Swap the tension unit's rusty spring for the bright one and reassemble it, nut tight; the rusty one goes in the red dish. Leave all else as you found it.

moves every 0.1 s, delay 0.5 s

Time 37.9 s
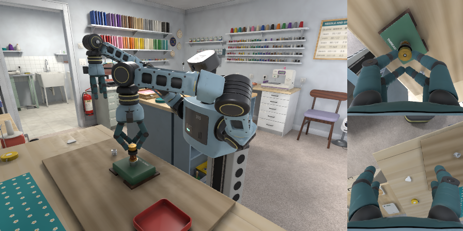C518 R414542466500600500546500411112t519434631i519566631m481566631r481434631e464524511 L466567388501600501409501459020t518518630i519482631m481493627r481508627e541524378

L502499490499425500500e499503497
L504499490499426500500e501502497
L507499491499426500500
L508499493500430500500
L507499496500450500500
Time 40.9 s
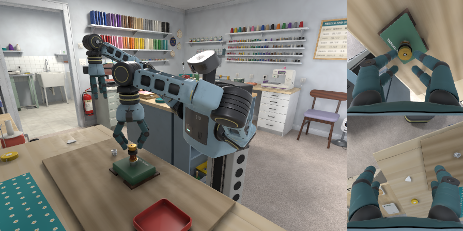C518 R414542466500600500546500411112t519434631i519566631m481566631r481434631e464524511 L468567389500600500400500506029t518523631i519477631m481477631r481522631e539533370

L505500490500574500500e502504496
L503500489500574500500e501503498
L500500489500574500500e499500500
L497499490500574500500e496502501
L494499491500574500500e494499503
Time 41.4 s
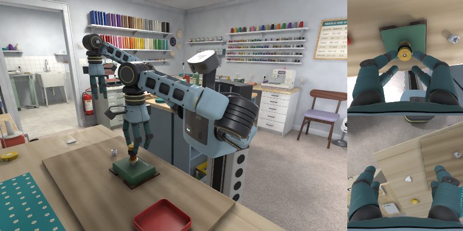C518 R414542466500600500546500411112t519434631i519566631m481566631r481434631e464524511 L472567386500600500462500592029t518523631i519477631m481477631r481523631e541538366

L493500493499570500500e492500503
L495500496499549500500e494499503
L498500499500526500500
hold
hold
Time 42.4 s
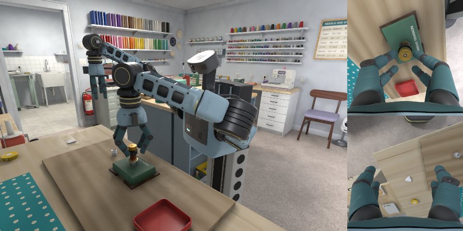C518 R414542466500600500546500411112t519434631i519566631m481566631r481434631e464524511 L470567380500600500592500540029t518523631i519477631m481477631r481523631e540538366

Lt500496499i500507497m500505498r500495498
Lt500493497i500512495m500510496r500490496
L501499501500496500500t500492497i500513495m500510496r500490496
L504499503499476500500t500491497i500514495m500509497r500491497
L507499505499454500500
L508499508500438500500i500513496e508492502
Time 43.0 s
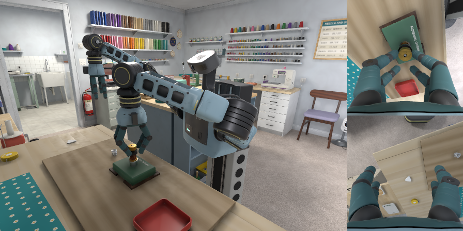C518 R414542466500600500546500411112t519434631i519566631m481566631r481434631e464524511 L469567380500600500592500540022t518519631i519481631m481484630r481516630e540538366

L507499510500432501500m500501500r500499500e508490503
L505499511500431501500e506489505
L503499512500430500500e503489506
L501499512500430500500e501489508
L499499512500430500500e499488510
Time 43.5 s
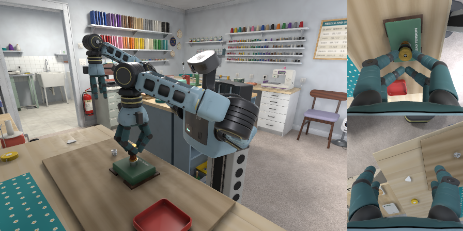C518 R414542466500600500546500411112t519434631i519566631m481566631r481434631e464524511 L471567381500600500558500581020t518518630i519482631m481493627r481507627e542537366

L496499511500430500500e497488511
L494498510500430500500e496488512
L493499509500430500500e494488513
L492499507500431500500e494488514
L490499504500431501500e493488515
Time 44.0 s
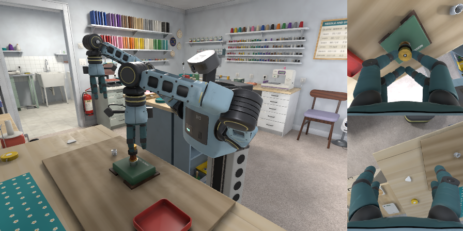C518 R414542466500600500546500411112t519434631i519566631m481566631r481434631e464524511 L472567386500600500468500595020t518518630i519481631m481493627r481507627e544532369

L490499502500430500500
L490499500499430500500
L490499498499430500500
L491499496499430500500
L493499494500430501500e493499506
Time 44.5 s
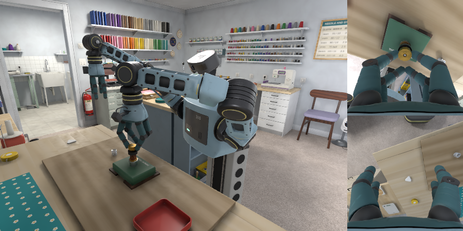C518 R414542466500600500546500411112t519434631i519566631m481566631r481434631e464524511 L468567389501600500402500519020t518518630i519481631m481493627r481507627e542526375

L495499492500431501500e493502501
L496499491500431500500e494505497
L499499490499430500500e496503498
L501499490499430500500e498503497
L503499490500430500500e501502498
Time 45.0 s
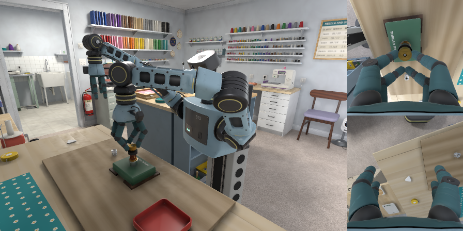C518 R414542466500600500546500411112t519434631i519566631m481566631r481434631e464524511 L464567387500600500435500424020t518518630i519482631m481493627r481507627e540523380

L505499491500430500500e502503496
L507499492500430500500e504500497
L508499494500434500500
L506499497500454500500
L504499499500476500500
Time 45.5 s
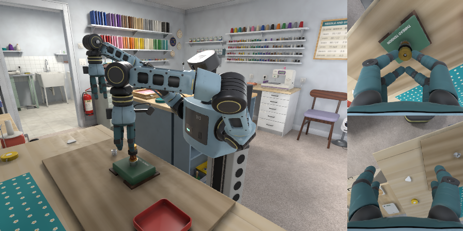C518 R414542466500600500546500411112t519434631i519566631m481566631r481434631e464524511 L463567383500600500534500406020t518518630i519482631m481493627r481507627e539524379

hold
hold
hold
L500499501500502500500t500494498i500510496
L499499501500507500500t500498500i500504499
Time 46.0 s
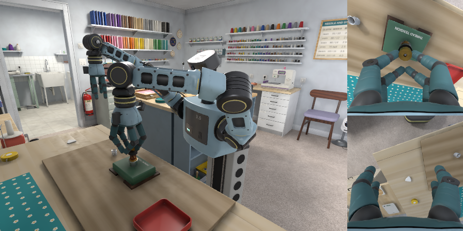C518 R414542466500600500546500411112t519434631i519566631m481566631r481434631e464524511 L466567380500600500592500461020t518518630i519482631m481493627r481507627e542523378

L497499503500527500500t500501500i500499500m500499500r500501500
L494499506500550500500t500503500i500497500m500497500r500503500
L493499508500566500500t500504500i500496500m500495501r500505501
L494499510500572500500
L497500511500574500500t500501500m500494501r500506501
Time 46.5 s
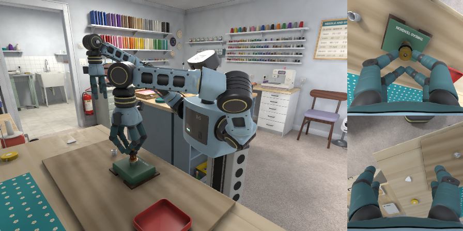C518 R414542466500600500546500411112t519434631i519566631m481566631r481434631e464524511 L466567380500600500591500459021t518519631i519482631m481493627r481507627e542523378

L500500512500574500500t500499500m500492502r500508502e494508496
L503500512500574500500t500499500i500499500m500491502r500509502e496507496
L504499512500574500500m500493502r500508502e498507495
L506500511500574500500m500495502e499509493
L508500510500574500500t500501500m500497501e501509492
